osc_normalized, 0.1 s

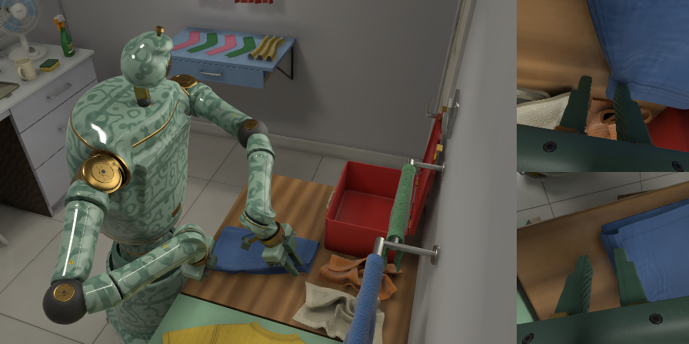R 362 -203 32, -8 41 -91, 1 91 41, 24. L 597 -124 31, 47 11 -88, 2 99 13, 24. Base. Camera 823 -947 1026, -29 74 -61, 94 34 -4

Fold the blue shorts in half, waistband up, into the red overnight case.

[0.001, -0.039, 0.032, 0.000, 0.013, -0.017, 0.48, -0.006, 0.003, 0.029, -0.007, 0.016, -0.002, 0.47, 0.000, 0.000, 0.000]
